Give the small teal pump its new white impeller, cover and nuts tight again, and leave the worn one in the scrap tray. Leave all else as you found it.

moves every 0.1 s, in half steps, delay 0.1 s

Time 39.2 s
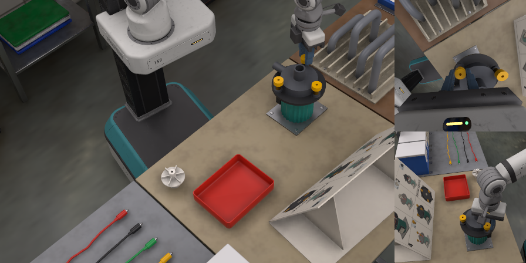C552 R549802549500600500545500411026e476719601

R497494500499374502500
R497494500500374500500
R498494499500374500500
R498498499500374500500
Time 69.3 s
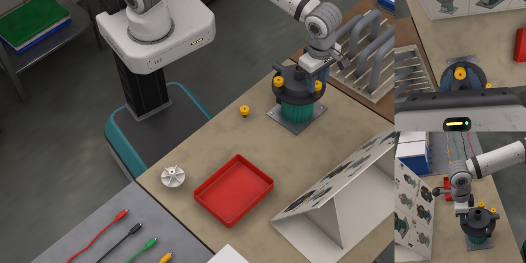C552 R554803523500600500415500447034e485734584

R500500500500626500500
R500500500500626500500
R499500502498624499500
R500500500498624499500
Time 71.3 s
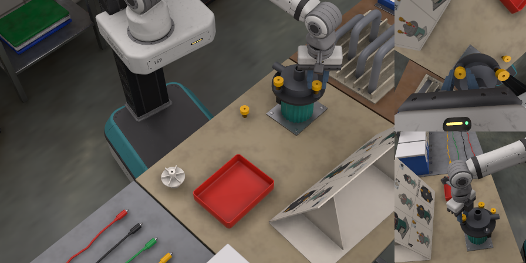C552 R554803524500600500400500497026e485734584

R501500498500376500500
R501500498500376500500
R501500498500374500500
R501500498500374500500
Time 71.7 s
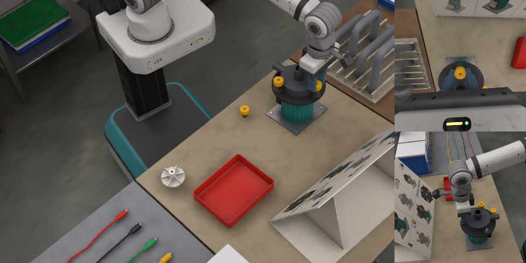C552 R554803524500600500439500421026e484734584

R503500500500374500500
R503500500500374500500
R503500500500374500500
R502500501500374500500
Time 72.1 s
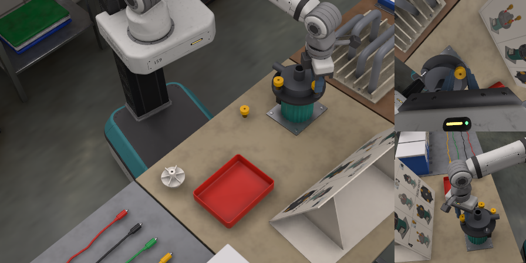C552 R554803523500600500525500403026e484734584

R502500501500374500500
R502500501500376500500
R502500501500376500500
R502500501500374500500
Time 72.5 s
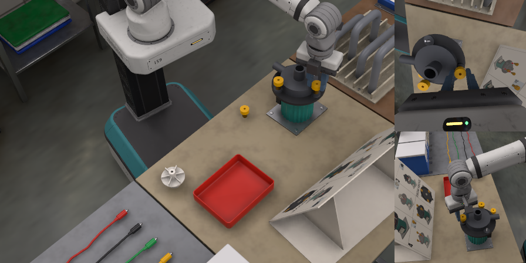C552 R554803523500600500586500449026e484734584

R502500501500374500500
R502500501500382500500
R502500501500424500500
R500500500500470500500
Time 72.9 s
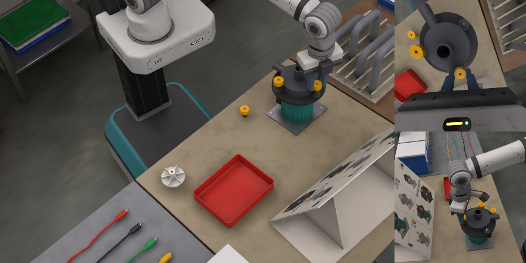C552 R554803523500600500590500544026e484734584

hold
hold
R500500500499516502510
R500500500499536502508
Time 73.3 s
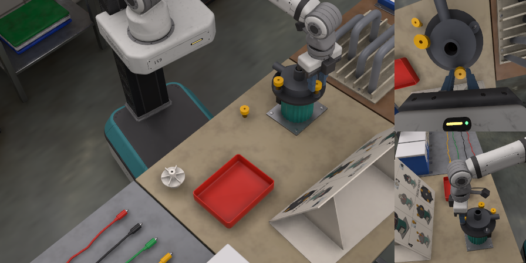C552 R554803523500600500583500555026e484734584

R500500500500572500500
R499500502500606500500
R499498502500622500500
R500498500500624500500
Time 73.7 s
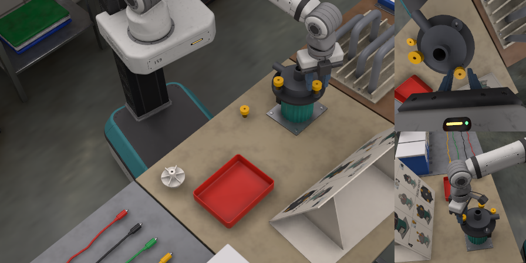C552 R554803523500600500599500511034e485734584

R500498500500626500500
R500500500500626500500
R500500500499626502500
R500500500500624500500
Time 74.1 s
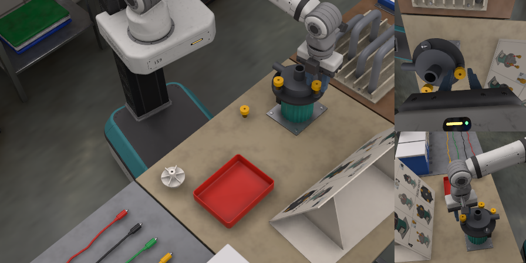C552 R554803523500600500570500429034e484734584

R500500500500624500500
R499498502500626500500
R499498502500626500500
R500500500500626500500
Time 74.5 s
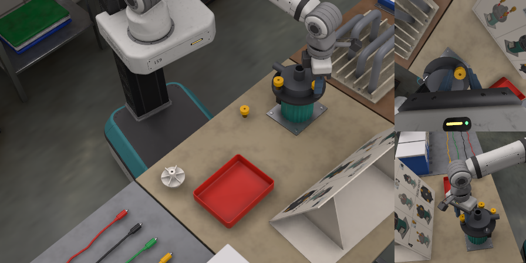C552 R554803523500600500500500400034e485734584

R500500500500626500500
R500500500500624500500
R500500500500624500500
R500500500500626500500
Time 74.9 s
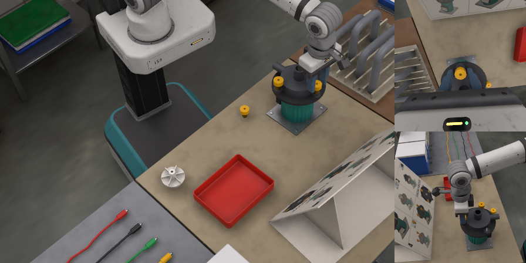C552 R554803523500600500415500447034e485734584

R500500500500626500500
R499500502500626500500
R499498502498624499500
R500498500498624499500
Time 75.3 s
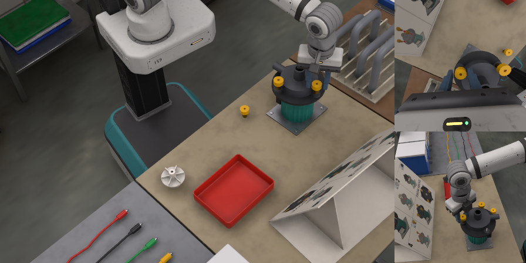C552 R554803523500600500406500533034e485735584

R500498500500626500500
R500500500500626500500
R500500500500626500500
R499500502500614500481
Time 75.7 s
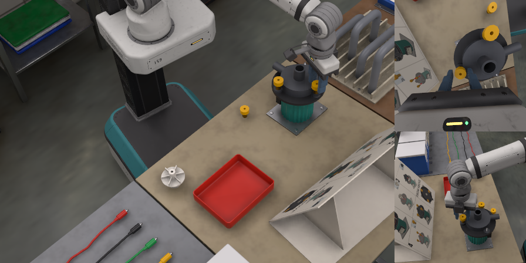C552 R554803523500600500467500594034e485735584

R500500500500560500500
R500500500500494500500
R500498500500434500500
R500498500500396500500
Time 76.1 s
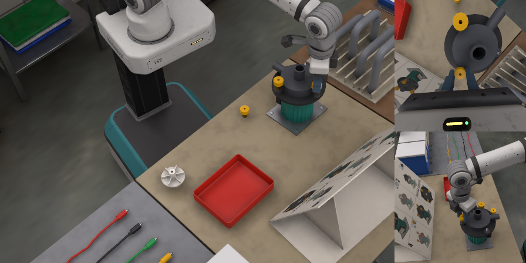C552 R554803523500600501515499599026e485735584

R500498500500378500500
R500498500500374500500
R500498500500374500500
R500498500500374500500
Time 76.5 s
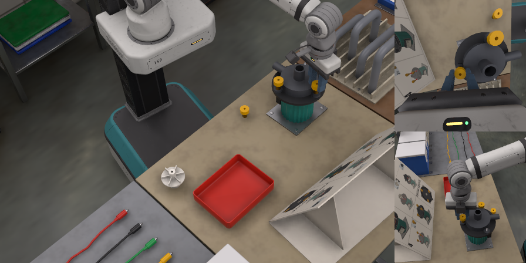C552 R554803523500600500445500583026e485734584

R500496500500374500500
R500496500500374500500
R500496500500374500500
R500496500500376500500
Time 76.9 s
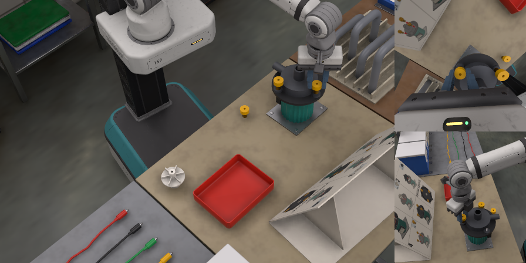C552 R554803523500600500400500497026e484734584

R500496500500376500500
R500496500502374501500
R500496500502374501500
R500494500500374500500
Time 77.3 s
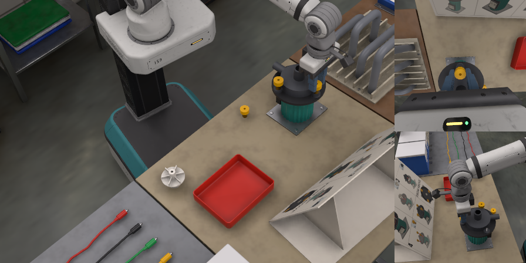C552 R554803523500600500440500420026e484734584

R500494500500374500500
R500494500500374500500
R500494500500376500500
R500494500500376500500
